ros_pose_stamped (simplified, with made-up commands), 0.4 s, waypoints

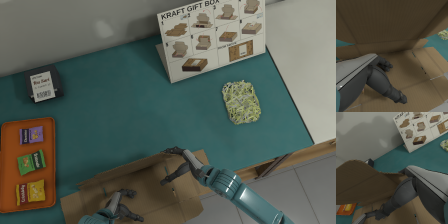R 465 -90 169, 15 91 -40, 89 -30 -35, 96, tips 15 -12 123, 20 96 127, 4 107 126. L 392 35 41, -26 -67 -70, -92 -4 38, 87, tips 15 5 125, 21 -98 126, 4 -96 125. Base. Camera 185 -13 1338, 36 -12 -93, -30 -95 0
right_pose: {position: {x: 0.4647, y: -0.0904, z: 0.1688}, orientation: {x: -0.730, y: -0.407, z: -0.342, w: 0.429}}
right_gripper: {position: 0.0960}
right_thumb: {thumb_x: 0.0151, thumb_y: -0.0122, thumb_z: 0.1230}
right_index: {index_x: 0.0204, index_y: 0.0963, index_z: 0.1267}
right_middle: {middle_x: 0.0039, middle_y: 0.1069, middle_z: 0.1256}
left_pose: {position: {x: 0.3923, y: 0.0348, z: 0.0411}, orientation: {x: 0.711, y: -0.587, z: 0.124, w: 0.368}}
left_gripper: {position: 0.0875}
left_thumb: {thumb_x: 0.0148, thumb_y: 0.0052, thumb_z: 0.1246}
left_index: {index_x: 0.0211, index_y: -0.0984, index_z: 0.1256}
left_middle: {middle_x: 0.0040, middle_y: -0.0961, middle_z: 0.1253}
base: {forward: 0.0000, left: 0.0000, turn_left: 0.000}

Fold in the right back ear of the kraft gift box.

right_pose: {position: {x: 0.4129, y: -0.0908, z: 0.1520}, orientation: {x: -0.721, y: -0.455, z: -0.344, w: 0.394}}
right_thumb: {thumb_x: 0.0150, thumb_y: -0.0120, thumb_z: 0.1231}
right_index: {index_x: 0.0209, index_y: 0.0992, index_z: 0.1261}
right_middle: {middle_x: 0.0039, middle_y: 0.1064, middle_z: 0.1256}
left_pose: {position: {x: 0.3893, y: 0.0351, z: 0.0280}, orientation: {x: 0.713, y: -0.580, z: 0.105, w: 0.379}}
left_gripper: {position: 0.0954}
left_thumb: {thumb_x: 0.0151, thumb_y: 0.0052, thumb_z: 0.1250}
left_middle: {middle_x: -0.0060, middle_y: -0.1233, middle_z: 0.1204}
base: {forward: 0.0001, left: 0.0000, turn_left: 0.000}
